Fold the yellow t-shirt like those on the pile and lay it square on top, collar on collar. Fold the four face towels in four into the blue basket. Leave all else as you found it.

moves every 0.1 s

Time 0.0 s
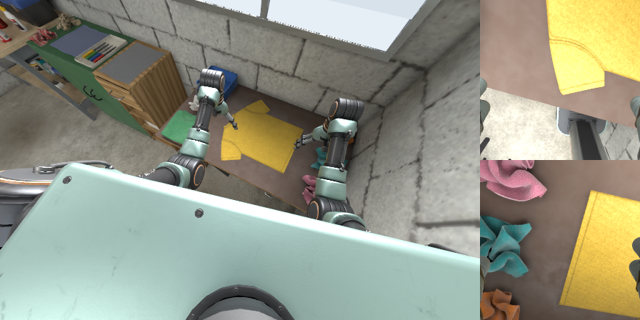C564 R580652336500600500403500524126t500425646i512574647m488574647e562618262 L477652370500600500597500477126t500575645i512426647m488426647e458613295 E513565

R500499499 L500499499
E496490
E487465
E475430
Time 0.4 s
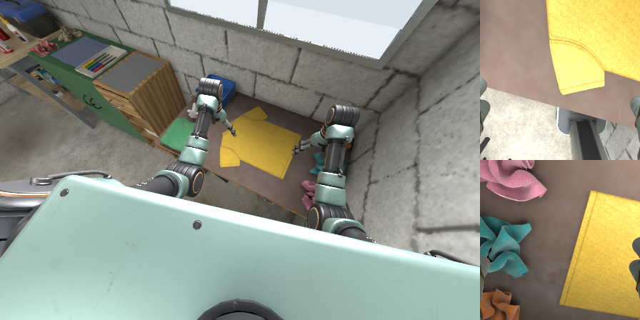C561 R578653337500600500402500521126t500425646i512574647m488574647e562618262 L474653368500600500598500479126t500575645i512426647m488426647e456614293 E512561

E465400
E459384
E461389
E469414
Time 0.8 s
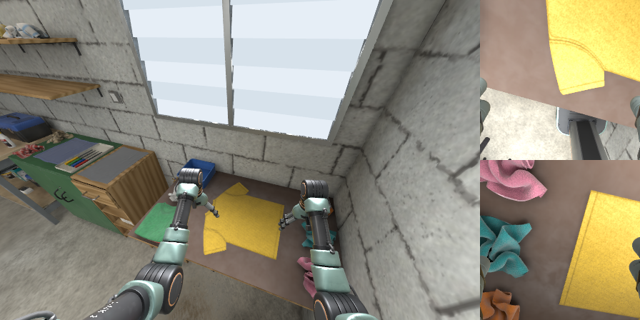C535 R560661341500600500400500505126t500425646i512574647m488574647e557627265 L453661355500600500600500495126t500575645i512426647m488426647e448622278 E503535

E482448
hold
hold
hold
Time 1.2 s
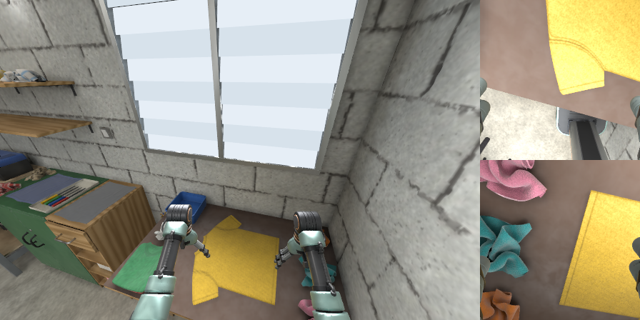C527 R555663343500600500400500501126t500425646i512574647m488574647e555629267 L447664352500600500600500500126t500575645i512426647m488426647e446625274 E500528

hold
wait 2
B501502498
B506510490
B514523476
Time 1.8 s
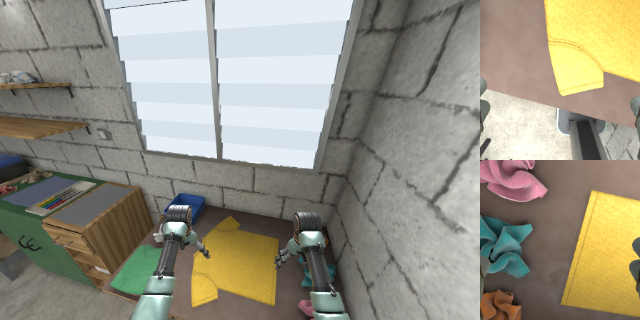C527 R555663343500600500400500501126t500425646i512574647m488574647e554629268 L447664352500600500600500500126t500575645i512426647m488426647e445625275 E500528

B522536463
B528545455
B531550450
B532550449
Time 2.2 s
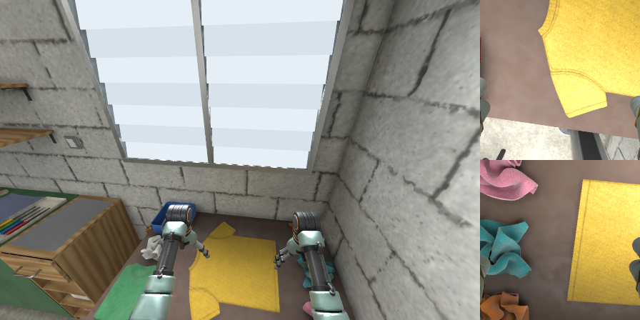C527 R555663343500600500400500500126t500425646i512574647m488574647e557629267 L447664352500600500600500500126t500575645i512426647m488426647e448625272 E500528

B529546452
B523537461
B515524473
B507510488
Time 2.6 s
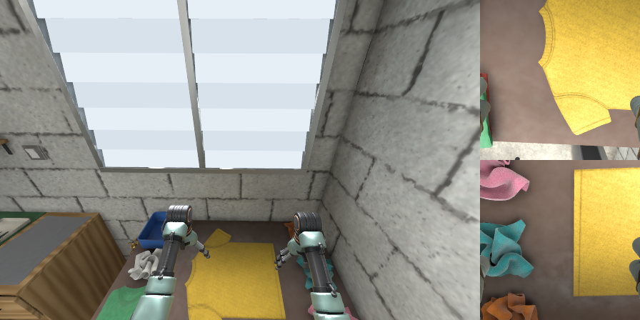C527 R556663342500600500400500501126t500425646i512574647m488574647e558629265 L448665351500600499600500499126t500575645i512426647m488426647e448625272 E500528

hold
hold
hold
hold
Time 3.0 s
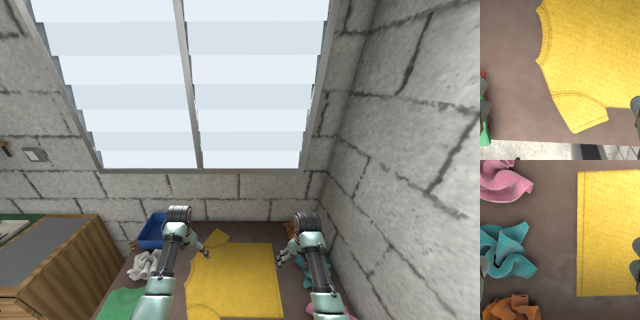C527 R555663343500600500400500501126t500425646i512574647m488574647e554630267 L447664352500600500600500500126t500575645i512426647m488426647e445625275 E500528

hold
hold
hold
hold
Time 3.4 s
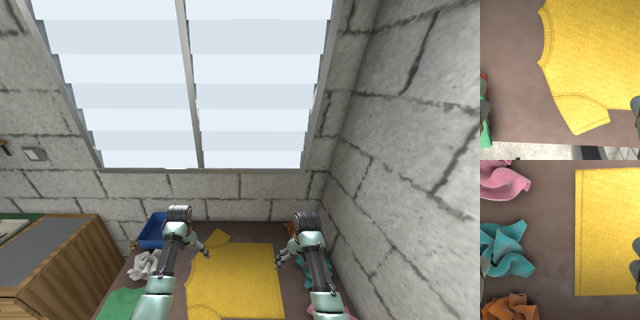C527 R555663342500600500400500501126t500425646i512574647m488574647e556629266 L447664352500600500600500500126t500575645i512426647m488426647e446625274 E500528

hold
R499502496500507500500t500507500i500493500m500493500 L501499495500507500500t500492500i500508500m500508500
R496505495500515500500t500512500i500488500m500488500 L501501493500515500500t500488500i500512500m500512500
R494507493500518500500i500489500m500489500 L501502491500518500500t500488500i500512500m500512500
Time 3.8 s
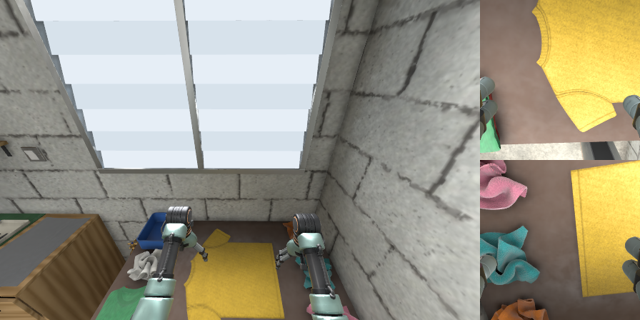C527 R554665341500600500401500517111t500435646i512563647m488563647e554630265 L448665350500600500599500483110t500564646i512437647m488437647e446626272 E500528

R494506492500518500500t500509499i500490499m500490499 L501501490500518500500t500491500i500511500m500511500
R495506492500518500500t500507500i500489500m500489500 L501500490500518500500t500493500i500511500m500511500
R496506493501518500500t500506500i500489500m500489500 L502501490500518500500t500494500i500511500m500511500
R496507493500519500500t500506500i500488500m500488500 L502501490500519500500t500494500i500511500m500511500
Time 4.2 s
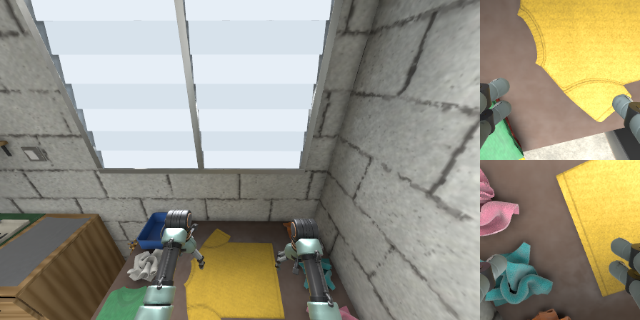C527 R552668339500600500408500539093t500442646i512553647m488553647e552631262 L448665347500600500592500461093t500557646i512448647m488448647e447628270 E500528

R495506493500518500500t500507500i500489500m500489500 L502501491500518500500t500494500i500511500m500511500
R495506493500518500500t500507500i500489500m500489500 L502501491500518500500t500493500i500511500m500511500
R495506493500518500500t500508500i500495500m500495500 L502501491500518500500t500492500i500510500m500510500
R496506493500518500500t500508500i500495500m500495500 L502501491500518500500t500491500i500505500m500505500
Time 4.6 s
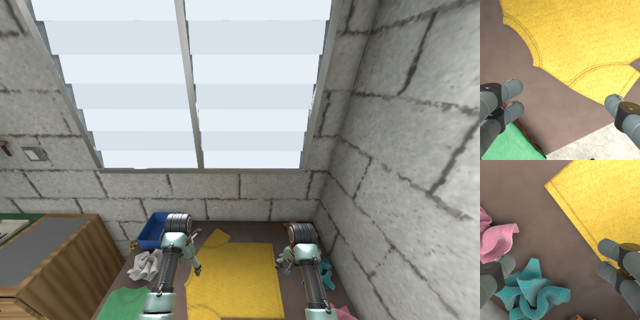C527 R550671336500600500421500562075t500450646i512542647m488542647e550632259 L449666343500600500579500438073t500549646i512460647m488460647e448629267 E500528

R496506493501518500500t500509500i500496500m500496500 L502501491500518500500t500491500i500503500m500503500
R495507493501518500500t500509500 L501501490500518500500t500491500
R495506493500518500500t500505499i500494499m500494499 L501500490500518500500t500496499i500507499m500507499
R495506493500517500500t500502500i500499500m500499500 L501501491500517500500i500501500m500501500
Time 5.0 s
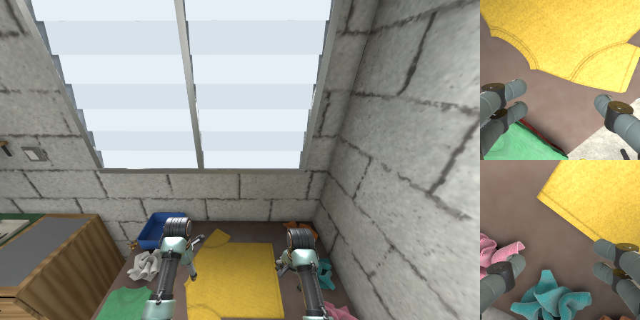C527 R548674334500600500440500580061t500459645i512537646m488537646e548633257 L449667340500600500560500420060t500541646i512463647m488463647e449631264 E500528

R496506493500518500500t500506499i500495499m500495499 L502501491500518500500t500494499i500505499m500505499
R496506493500518500500t500502500i500501500m500501500 L502501491500518500500t500498500i500498500m500498500
R495506493500517500500t500501500 L502501490500518500500
R496505494500514500500 L502501491500518500500
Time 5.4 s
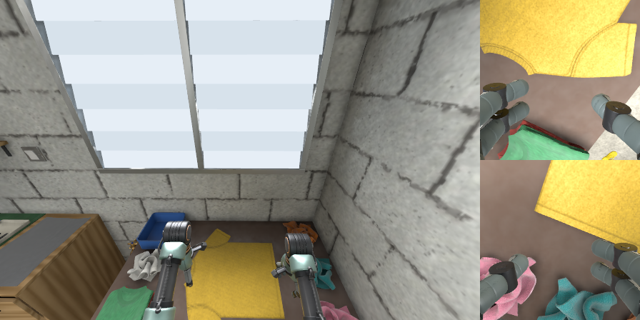C527 R546677332500600500462500592058t500462645i512537646m488537646e546633254 L450668336500600500537500407058t500538645i512463646m488463646e450632260 E500528

R498502496500508500500 L502501491500517500500
L501500494500510500500
hold
R500499499500500500500
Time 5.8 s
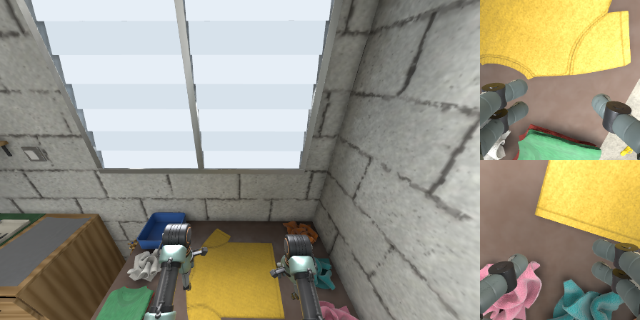C527 R546677331500600500466500594059t500461645i512537646m488537646e545634253 L451668335500600500525500403059t500538645i512463646m488463646e451632259 E500528

L500499499500500500500
R500499499
hold
L500499499
L500499499
R500499498 L500498498
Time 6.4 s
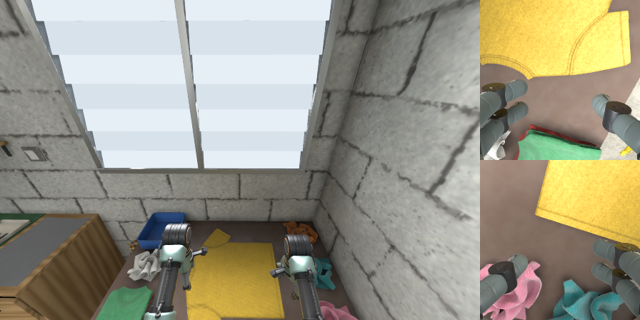C527 R546677331500600500466500594059t500461645i512537646m488537646e545634253 L451668335500600500525500403059t500538645i512463646m488463646e451632259 E500528

hold
hold
hold
R499507497500503502500t500508500i500492500m500492500 L502511490500503497500t500492500i500508500m500508500
R498516495500507503500t500512500i500488500m500488500 L503523482501505495500t500488500i500512500m500512500
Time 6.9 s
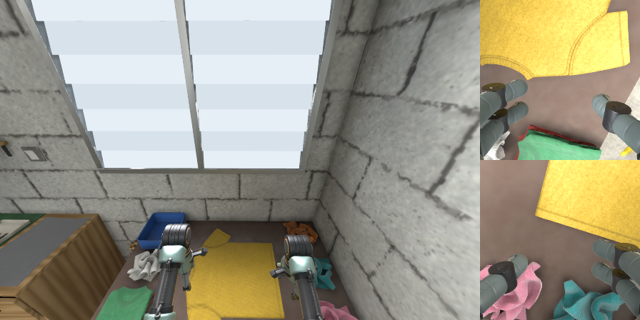C527 R546678331499600500468500595058t500462645i512537646m488537646e546634252 L451669333501600500524500403057t500538645i512463646m488463646e450633257 E500528

R498521494500508504500t500512500i500488500m500488500 L504528477501506494500t500488500i500512500m500512500
R497521494500508505500t500503500i500498500m500498500 L504528476501506494500t500497500i500502500m500502500
R497521494500508505500t500513496i500490498m500490498 L504528477500506494500t500487497i500510498m500510498
R497521494500508504500t500503500i500498500m500499500 L504528478500506494500t500497500i500502500m500502500
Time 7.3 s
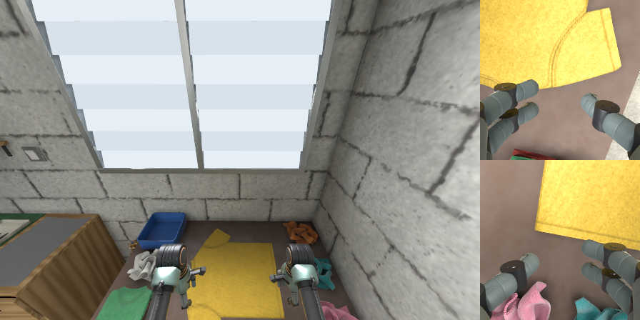C527 R545687329493600500479499598037t500473645i512527646m488527646e549635250 L453681325510600500515499401037t500527645i512473646m488473646e447636246 E500528

R497521494500508504500t500514496i500489498m500489498 L504528478501506494500t500486496i500511498m500511498
R497520495500508504500t500498502i500500501m500499501 L504529477501506494500t500502501i500500501m500500501
R497521495500507503500t500506499i500495499m500495499 L507528477501505495500
R497522495501506501500t500494502i500503501m500503501 L511528478502504496500
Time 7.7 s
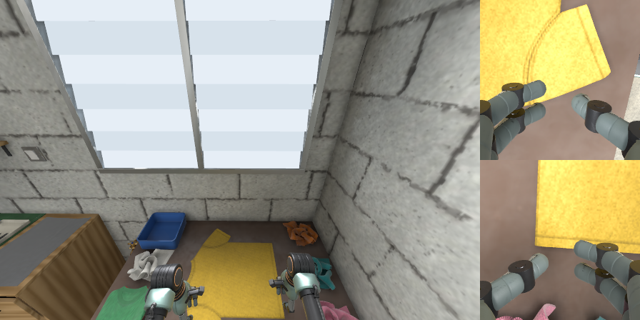C527 R543696327488599500490498599024t500480644i512521646m488521646e551636247 L455693316518598500507499400025t500521644i512478646m488478646e444637236 E500528

R497523495501506500500m500502501 L513529478503504497500
R497522496501506500500 L512528479503504498500
R497522496501505500500 L511529478503504498500
R497521496501505500500 L511527479502504498500
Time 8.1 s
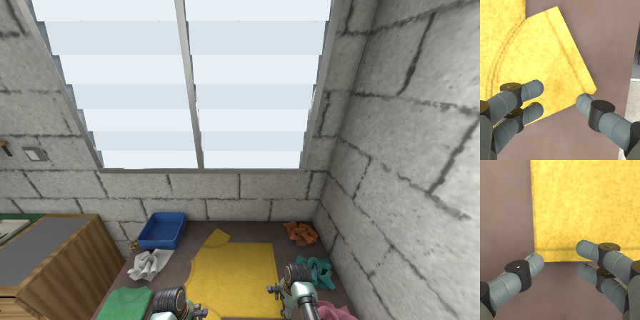C527 R542706326488599503498497600029t500476645i512523646m488523647e550636246 L460706307521598503501502400029t500523645i512477647m488477647e447637227 E500528

R498513497 L507516487
L503505495
R500499499501500500500 L500500499
R500499500
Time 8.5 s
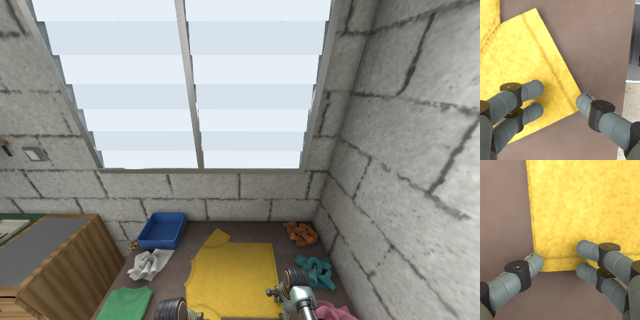C527 R541710325488599504501496600030t500476645i512523646m488523647e550636245 L462710304522597503499503400029t500524645i512477647m488477647e448637224 E500528

hold
R500499499
hold
R500500499 L500500500
R500501499 L500501500
R500502499 L501501500
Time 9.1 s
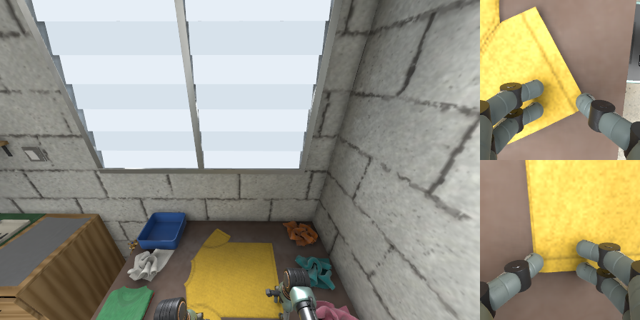C527 R541710325488599504501496600030t500476645i512523646m488523647e550636245 L462711304522597503499503400029t500524645i512477647m488477647e448637224 E500528

R500502499 L501501499
R499502499 L501502499
hold
R500501499 L500501499
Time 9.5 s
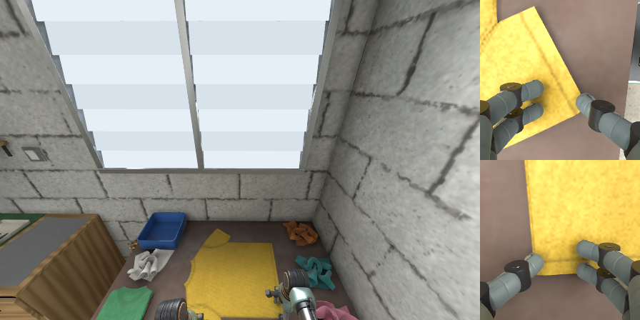C527 R541711325488599504501496600030t500476645i512523646m488523647e550636245 L462711304522597503499503400029t500524645i512477647m488477647e448637225 E500528

R500502500 L501502500
R500502500
R500502499 L501501499
R500501499
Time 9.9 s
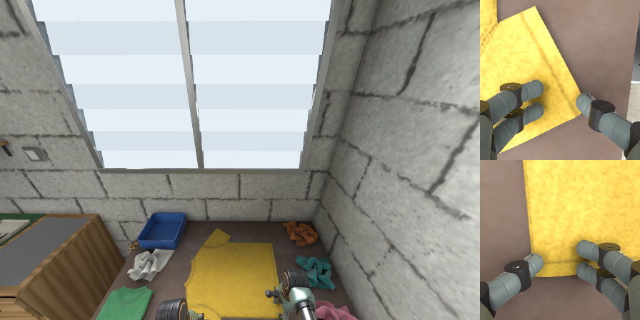C527 R541712326488599504501496600030t500476645i512523646m488522647e550636246 L462712304522597503499503400029t500524645i512477647m488478646e448637225 E500528

L500501499
Rm500501500
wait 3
R499501499 L500502498
Lm500498501
R499502499m500501501 L501502498500500499500
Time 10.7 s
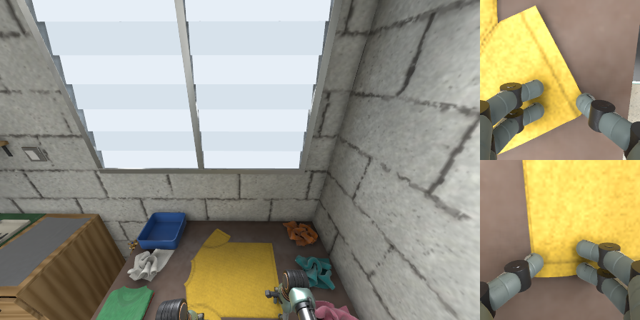C527 R541713326488599504501496600030t500476645i512523646m488523646e550636246 L462712304522597503499504400029t500524645i512477647m488478646e448637225 E500528

hold
hold
Lm500498502
Lt500499500i500502500m500501501
R500502500t500506498i500496499m500496499 L501502499t500495499i500505499m500503500
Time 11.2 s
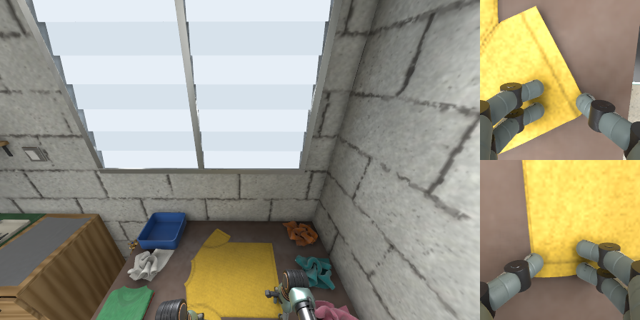C527 R541713326489599504501496600030t500476645i512523646m488522646e550636246 L462712305523597504500504400028t500523645i512478647m488478646e448637225 E500528

R500502501t500514495i500489497m500490497 L501502500t500487496i500510497m500509498
R500501502t500524490i500482494m500482494 L501502501t500478491i500517494m500516495
R500501501t500527486i500478491m500477491 Lt500474487i500521492m500522492
R500501500t500521490i500482493m500480493 L500501500t500480491m500519493
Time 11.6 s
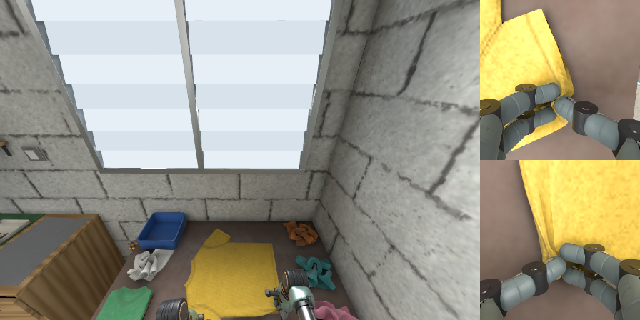C527 R541713326488599504501496600000t500499636i512505640m488508642e550636246 L462713305523597503499504400000t500504638i512492642m488491642e448637225 E500528

R500500501t500511496i500488496m500487496 L500500500t500490496i500511497m500512496
R500500501t500506499i500493499m500489497 L500500501t500492498i500509498m500509497
R500501502t500506499 L500501501t500491497i500510497m500511497
R500502502m500489496 L500502502i500511496m500511496
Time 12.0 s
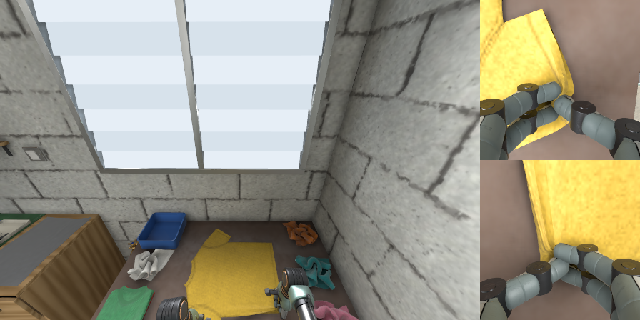C527 R541713328488599504501496600000t500499638i512503642m488506643e551636249 L462713306523597503499504400000t500504640i512493644m488492643e448637227 E500528

R500502503t500508497i500493497m500488495 L501502503t500487494i500514494m500513495
Rm500489496 L501502503t500486493m500514494
R500502502t500511495i500489496m500489496 L500502503t500484491i500516492m500515493
R500501502t500514492i500486493m500487494 L500502503t500482489i500517491m500517492
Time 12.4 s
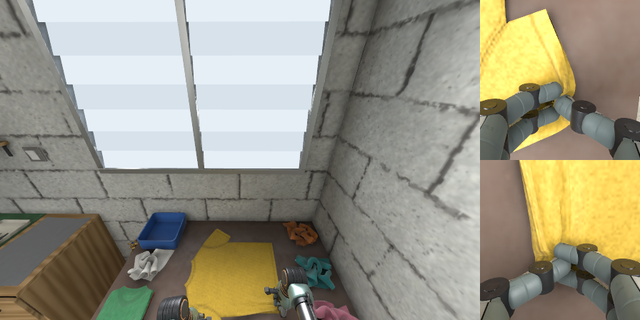C527 R541714329488599504501496600000t500501639i512502642m488501642e551635250 L462713307523597503500503400000t500504640i512494644m488493643e448637228 E500528

R500502502i500486493m500486494 L500501503t500481489i500518491
Rt500516490i500485492m500486493 L500501503m500517492
hold
Lm500518491
L500502501t500480488
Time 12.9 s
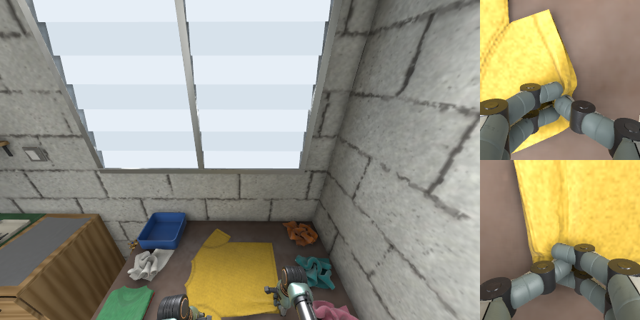C527 R541714329488599504501496600000t500502639i512501642m488500641e551635251 L462713308523597503500503400000t500504640i512494644m488493644e448637229 E500528

hold
hold
R500499500 L500497502
R500496501 L500492503
R500494501499500501500m500486493 L500488504500500500500i500518490
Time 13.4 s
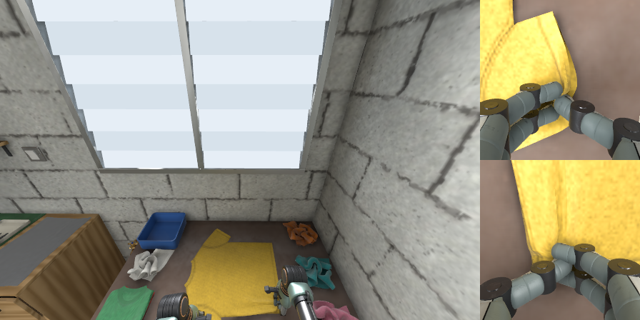C527 R541713329488599504501496600000t500502639i512501642m488501642e551635250 L462711308523597503499503400000t500504641i512494644m488493644e448637228 E500528

R500492501t500516490i500485492 L500486503m500519491
R501491501 L500483504
R500491501501500501500t500490507i500505504m500505504 L500481505
R500494501t500493507i500503504m500502504 L500487504t500480488i500519490
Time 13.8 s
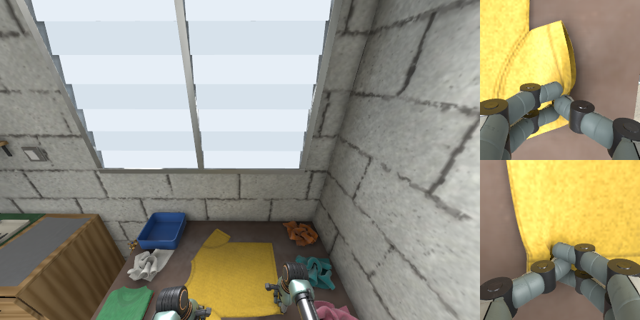C527 R541710330487599504501496600000t500500641i512503645m488503645e551635250 L462704310523597503500504400000t500503641i512494644m488493644e449637229 E500528

Ri500501503
Rt500498503i500498501m500497501 Lm500519490
Rt500501500i500496498m500496498
R500499499t500496502i500500499m500500499 L500499499t500480487m500520490
Rt500495502i500502500m500502500
